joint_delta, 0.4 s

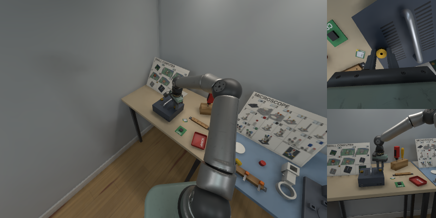R joints 26 56 44 80 -42 61 -85, 652 -3 95, 0 0 -100, 93 36 0, 24. Torso joints 588. Head -5 46. Camera 13 143 740, 69 -6 -72, -8 -100 0

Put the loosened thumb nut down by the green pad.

R541535583501426536104476
